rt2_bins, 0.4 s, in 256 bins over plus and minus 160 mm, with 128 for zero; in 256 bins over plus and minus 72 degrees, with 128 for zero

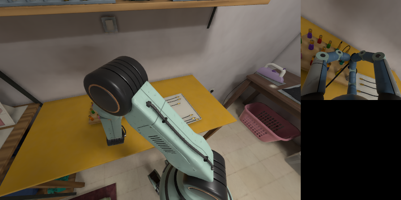R 519 126 193, 94 -30 -17, -29 -95 5, 3, tips 0 -11 131, 8 5 130, -4 8 131. Base. Head -34 49. Camera 38 166 713, 55 -37 -75, -56 -83 0

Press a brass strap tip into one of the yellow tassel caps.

0 144 106 106 124 126 123 255 128 128 128 128 128 128 128 128 128 128 128 128 128 128
